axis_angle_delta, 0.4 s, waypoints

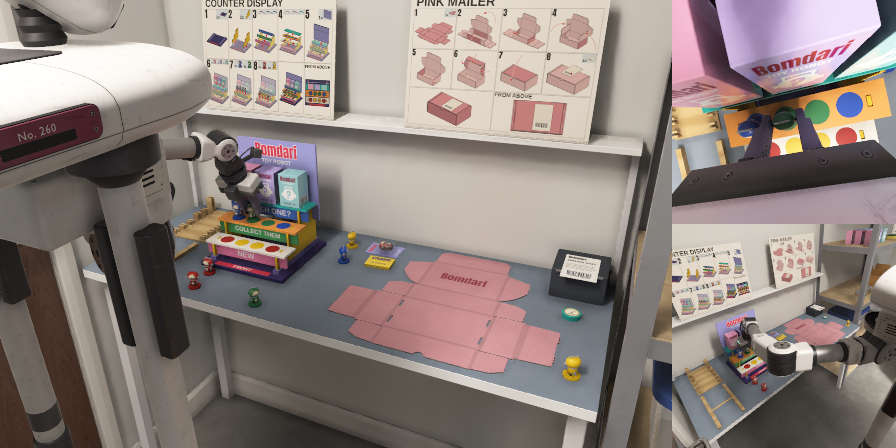R 839 225 140, 42 0 -91, -1 -100 0, 32. Base. Camera -312 -653 737, 80 43 -41, 46 -89 -4

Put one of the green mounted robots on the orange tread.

position: 0.0 0.0 -0.1; rotation: 0.22 -0.97 -0.11 0.1; gripper: 3.8
